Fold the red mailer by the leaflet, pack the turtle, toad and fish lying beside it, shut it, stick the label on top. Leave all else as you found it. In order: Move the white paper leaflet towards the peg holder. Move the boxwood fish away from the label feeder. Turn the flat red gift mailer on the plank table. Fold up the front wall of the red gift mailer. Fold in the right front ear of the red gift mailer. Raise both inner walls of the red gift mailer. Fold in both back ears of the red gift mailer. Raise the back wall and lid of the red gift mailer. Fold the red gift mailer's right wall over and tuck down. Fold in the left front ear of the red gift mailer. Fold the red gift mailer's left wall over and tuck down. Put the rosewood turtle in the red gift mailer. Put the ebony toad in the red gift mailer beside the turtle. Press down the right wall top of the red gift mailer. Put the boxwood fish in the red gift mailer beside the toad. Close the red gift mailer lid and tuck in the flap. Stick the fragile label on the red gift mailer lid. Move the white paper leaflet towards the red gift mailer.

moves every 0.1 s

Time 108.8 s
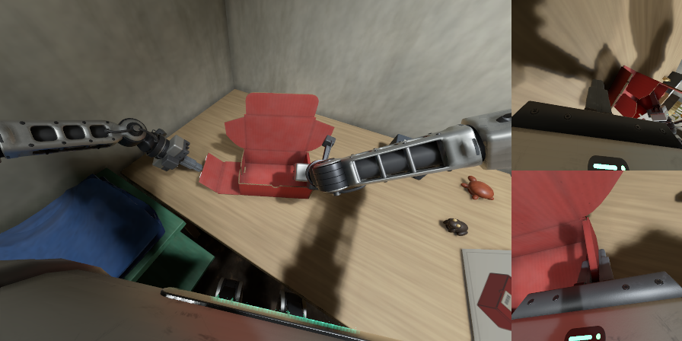C552 R542613339504577564600500494009e595527288 L455615341562578511577437514000e386536283 E510552

L529504499501511490500
L526500499501511494500e510517508
L518494500501507497500
L511490499502503500500
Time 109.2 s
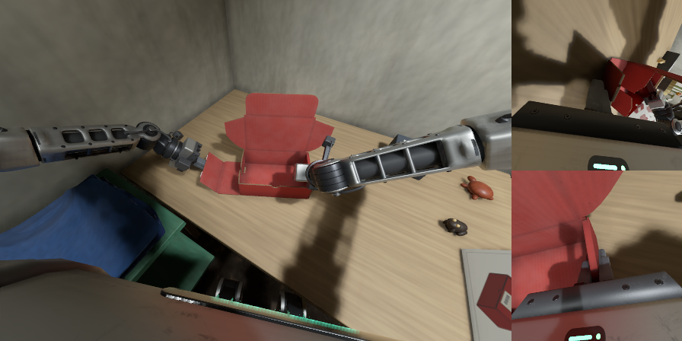C552 R542613339504576564600500494009e595527288 L465615341571571502571429502000e390543287 E510552

L510484500503501505500
L512482500504500510500
L513481500506499513500
L515482499507499513500
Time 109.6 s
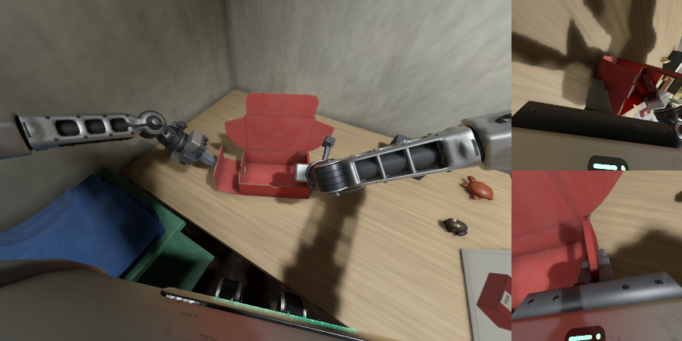C552 R542613339504576565600500494009e595527288 L470607341561579507579439498000e390536289 E510552

L517483500508498511500
L519484500508496509500
L521485499508495508500
L523487499508495507500
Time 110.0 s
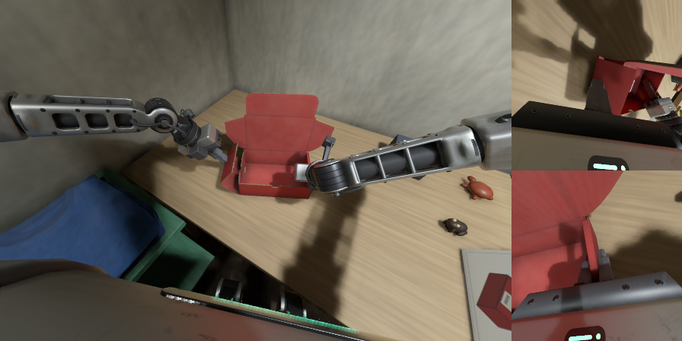C552 R542613339504576564600500493009e595527288 L477600340548585520588452495000e393530293 E510552

L525489499509496505500
L524492499508496504500
L515496500505497502500
hold
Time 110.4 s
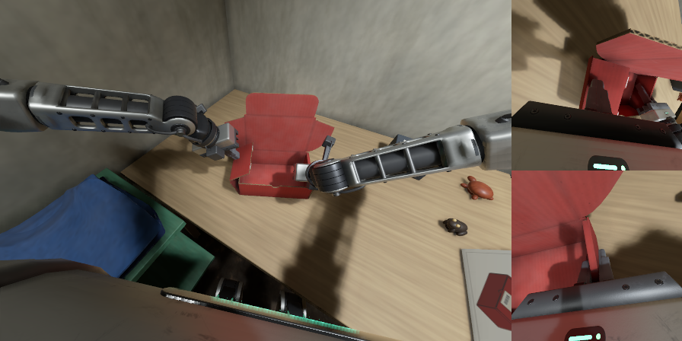C552 R542613339504576564600500493009e595527288 L486596340541585532591458495000e398529299 E510552

hold
L501501500
hold
L501501501500500500540
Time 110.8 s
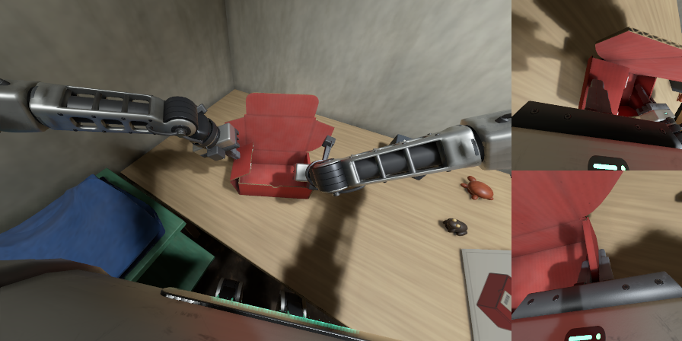C552 R542613339504576564600500493009e595527288 L486596340541585533591458495000e399529299 E510552

L502502505501500500540e503496503
L504503509503499499540e506500504
L504506508505498499513
L502509503505497498500
